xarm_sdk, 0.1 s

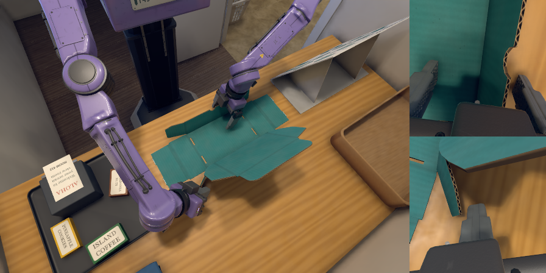R 657 -116 37, -3 66 -75, 84 42 33, 0. L 431 78 16, 2 -20 -98, -100 -1 -2, 94. Base. Camera 748 -216 713, -35 25 -90, 46 89 7
right.set_servo_cartesian([656.9, -115.7, 36.6, 156.4, -34.6, 130.4])
right.set_gripper_position(0)
left.set_servo_cartesian([431.1, 78.2, 16.1, -178.9, -11.7, -89.8])
left.set_gripper_position(849)
base.move(0.0, 0.0, 0.0)

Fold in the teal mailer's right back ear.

right.set_servo_cartesian([656.0, -108.8, 32.5, 156.4, -34.6, 130.6])
left.set_servo_cartesian([429.2, 77.4, 7.1, -181.0, -11.8, -89.7])
left.set_gripper_position(850)
base.move(0.1, 0.0, 0.0)
